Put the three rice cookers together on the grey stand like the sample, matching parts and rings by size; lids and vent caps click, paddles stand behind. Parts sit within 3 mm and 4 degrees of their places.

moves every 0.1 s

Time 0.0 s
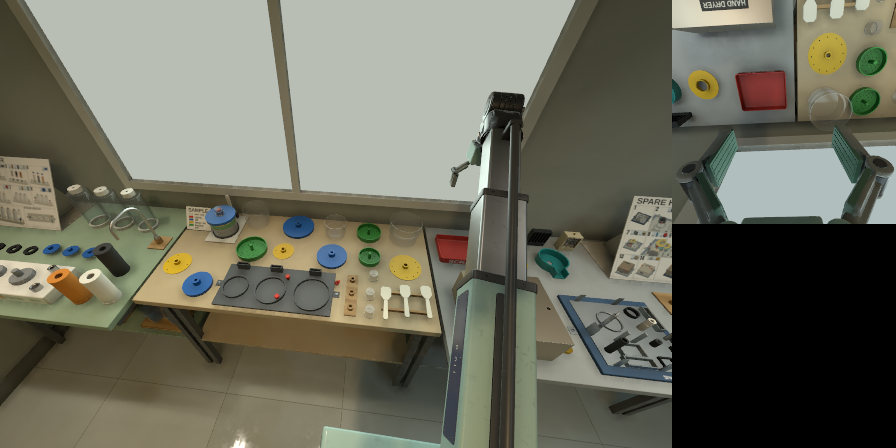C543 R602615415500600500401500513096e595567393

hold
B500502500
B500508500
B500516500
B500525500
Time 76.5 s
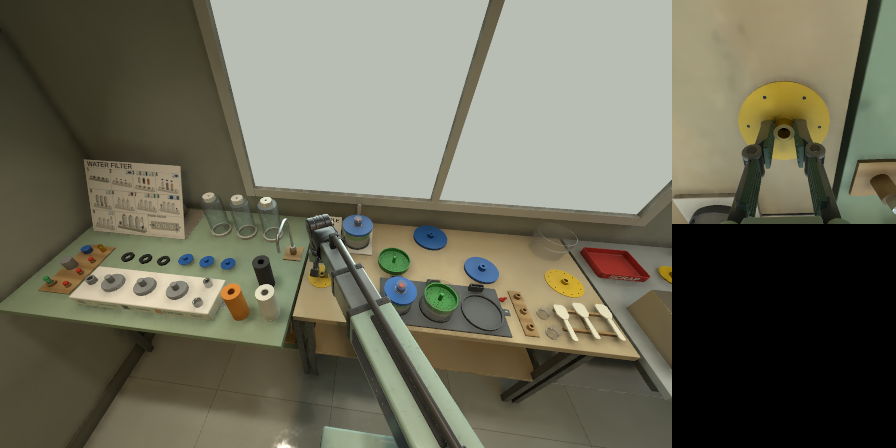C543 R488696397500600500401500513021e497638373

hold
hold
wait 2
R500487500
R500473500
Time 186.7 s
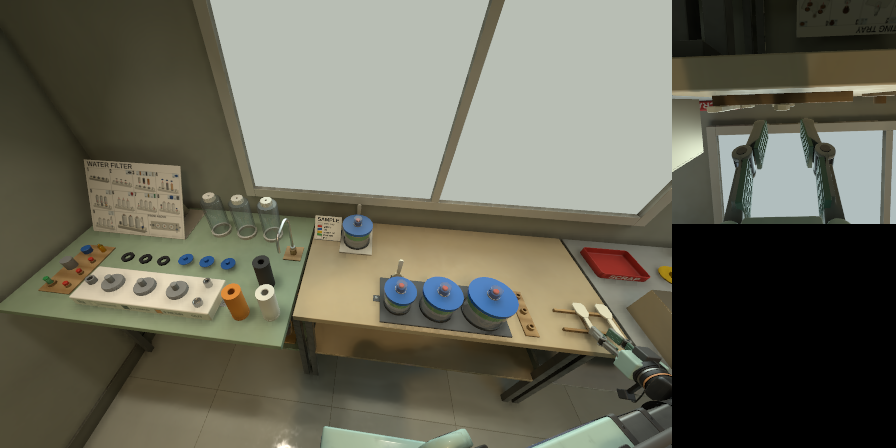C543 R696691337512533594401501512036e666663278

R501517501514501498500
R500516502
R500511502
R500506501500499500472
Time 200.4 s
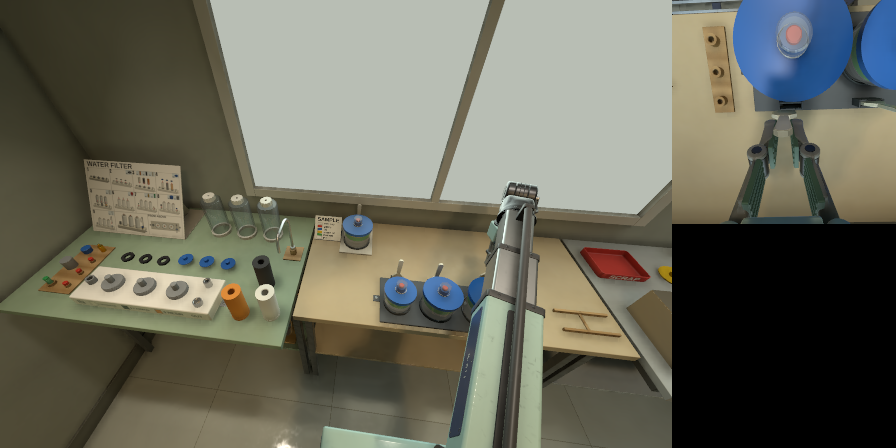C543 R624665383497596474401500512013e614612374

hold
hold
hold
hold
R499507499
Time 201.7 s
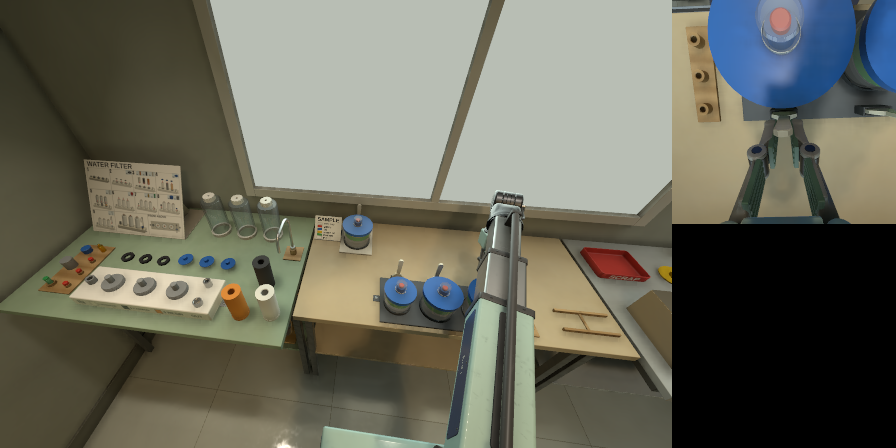C543 R622675383496595470401500512013e612622378

hold
hold
hold
R500500500500500500516
hold
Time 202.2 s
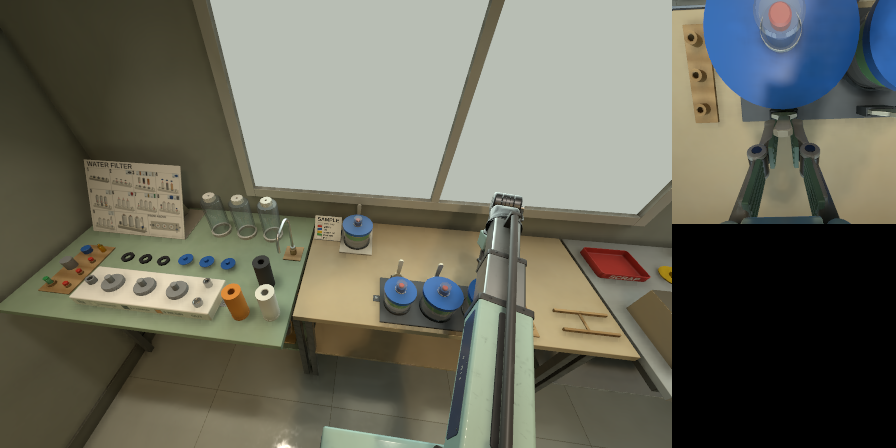C543 R622676383496595470401500512013e612623378

hold
hold
hold
hold
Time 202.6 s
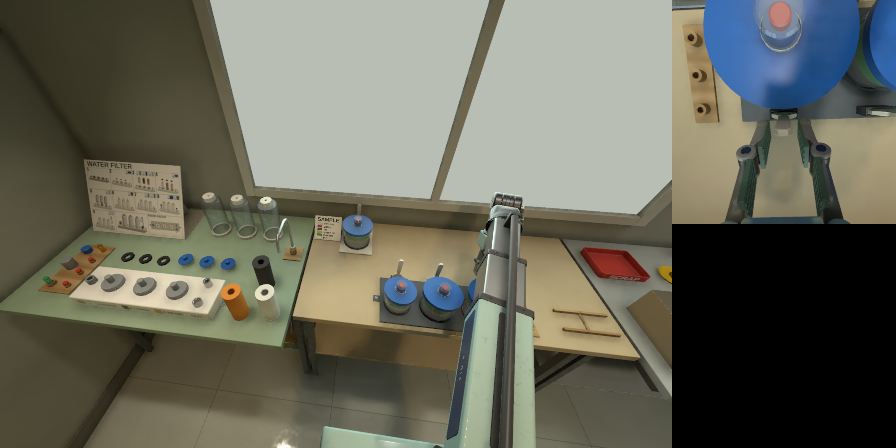C543 R622676383496595470401500512030e612623378

hold
hold
R501492509
R503481518
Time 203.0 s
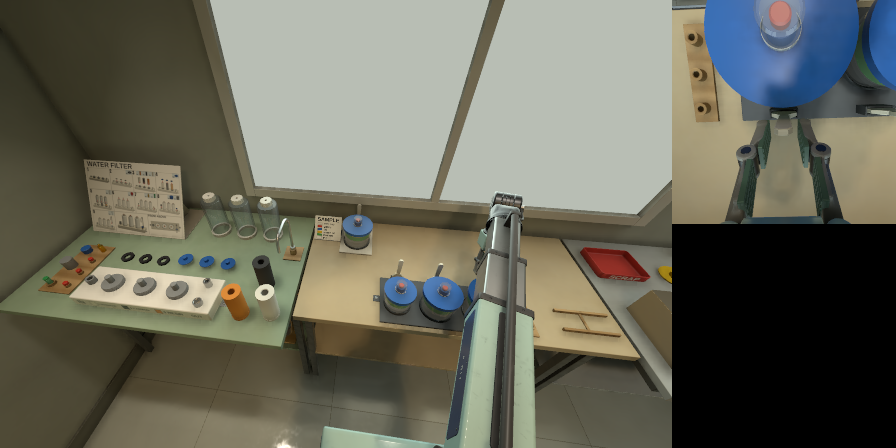C543 R622675384496595470401500512030e613622378

R506465525
R512454524501500500540
R528455515505500499540
R546462506510500499540
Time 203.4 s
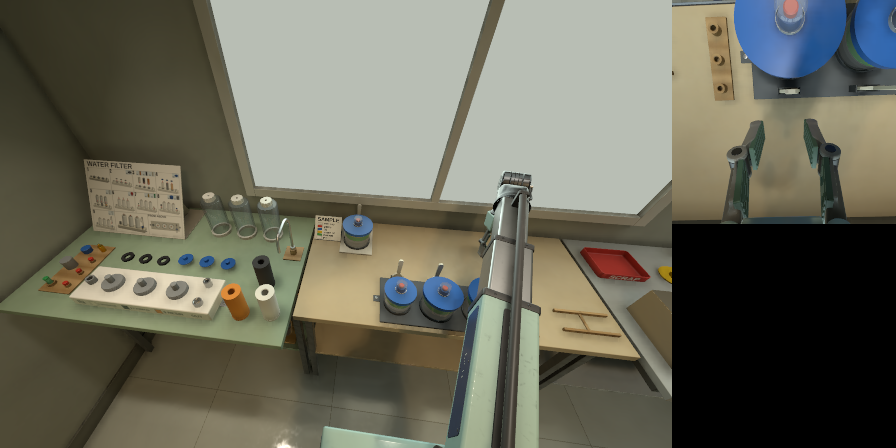C543 R627661391496596472401500512054e616611385

R560472498514500498540
R567478494515500498530
R567480493515500498500
R566482493515500498500
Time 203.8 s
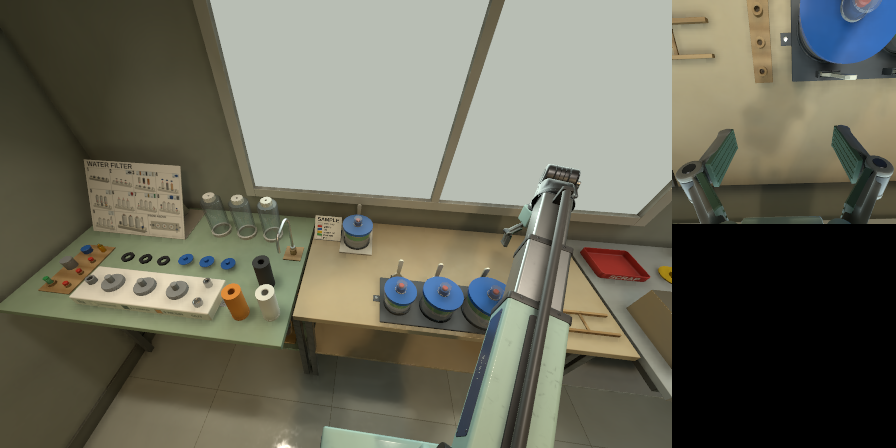C543 R649653389498599489401499512096e633602377

R556485495513500498500
R543488496510500498500
R525493497
hold
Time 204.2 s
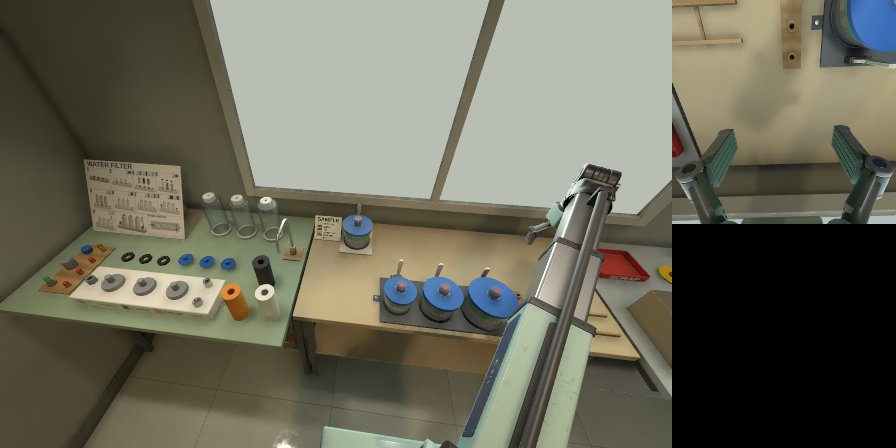C543 R662649388499600499401500512096e646597369

R504499499
hold
hold
hold
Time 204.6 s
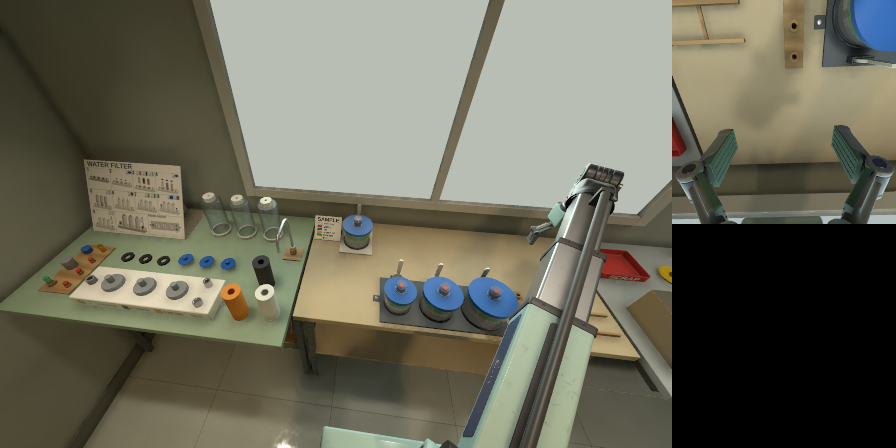C543 R663649388500600500401500512096e647597369

hold
hold
hold
hold
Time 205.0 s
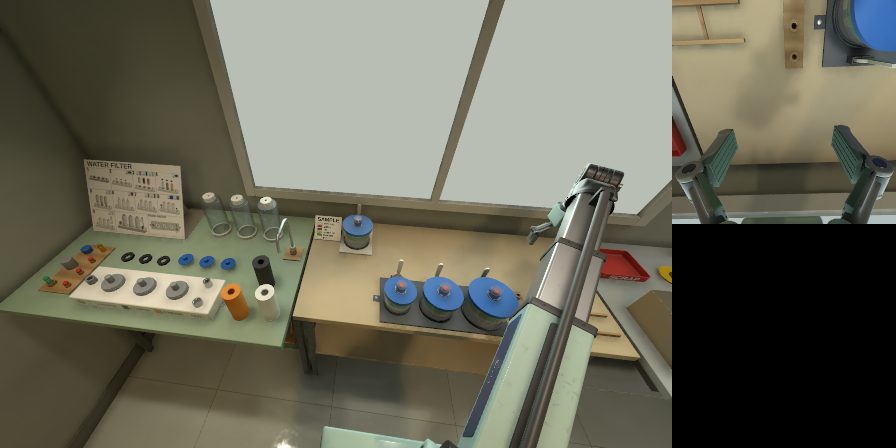C543 R663649388500600499401500512096e647597369

done
